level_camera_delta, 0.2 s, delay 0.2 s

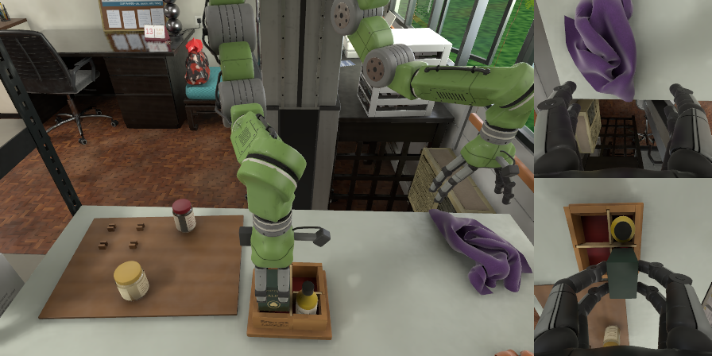R 0 522 366, 0 100 0, -5 0 -100, 34, tips 18 -25 146, 18 25 146, -18 25 146, -18 -25 146. L 455 510 587, 0 100 0, -100 0 6, 126, tips 18 74 147, 18 -74 147, -18 -74 147, -18 74 147. Base. Camera 645, -1 61 79, 100 2 0

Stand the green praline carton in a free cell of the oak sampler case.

R500529500500500500485t500513496i500481493m500480493r500520494 L500500500 B500500500
